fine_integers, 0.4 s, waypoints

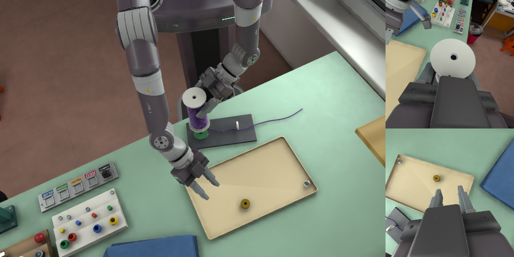R 627 -59 132, 45 45 -77, 72 -70 0, 39. L 378 -68 193, 35 -75 -57, -91 -42 0, 60. Base. Camera 972 -35 1089, -50 -5 -87, 9 99 -11
62724,-5860,13245,-25199,-10648,-9053,3937,37766,-6784,19303,20364,-12933,10616,6011,0,0,0

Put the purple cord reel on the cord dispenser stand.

62715,-5853,13240,-25194,-10655,-9043,3937,37744,-6760,12788,20410,-12938,10602,5530,10,6,2
